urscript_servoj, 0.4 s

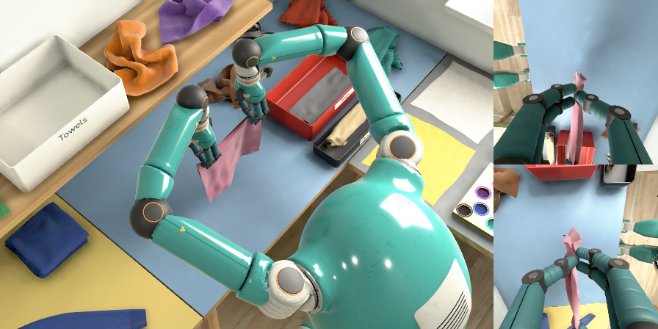R joints 127 63 -69 98 -70 103 67, 493 -139 248, -4 1 -100, -100 1 4, 0, tips 0 -6 144, 12 8 146, -12 7 145. L joints 134 51 -76 90 -68 98 71, 498 51 247, -3 -1 -100, 100 -1 -3, 0, tips 0 7 144, 12 -7 145, -12 -8 145. Torso joints 359. Base. Camera -256 684 1614, 39 -41 -82, -76 -65 -4
servoj([2.2214, 1.1076, -1.2122, 1.7058, -1.2134, 1.7978, 1.1633]) # right
rq_move(255) # right
set_thumb([0.000, -0.006, 0.144]) # right
set_index([0.012, 0.008, 0.146]) # right
set_middle([-0.012, 0.007, 0.145]) # right
servoj([2.3371, 0.8859, -1.3275, 1.5749, -1.1890, 1.7156, 1.2336]) # left
rq_move(255) # left
set_thumb([0.000, 0.007, 0.144]) # left
set_index([0.012, -0.007, 0.145]) # left
set_middle([-0.012, -0.008, 0.145]) # left
set_torso([0.359])
set_base([0.000, 0.000, 0.0000])

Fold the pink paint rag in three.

set_thumb([0.000, 0.000, 0.141]) # right
set_index([0.012, 0.002, 0.143]) # right
set_middle([-0.012, 0.001, 0.143]) # right
rq_move(254) # left
set_thumb([0.000, 0.002, 0.141]) # left
set_index([0.012, -0.002, 0.143]) # left
set_middle([-0.012, -0.003, 0.144]) # left
set_base([0.000, 0.000, 0.0001])
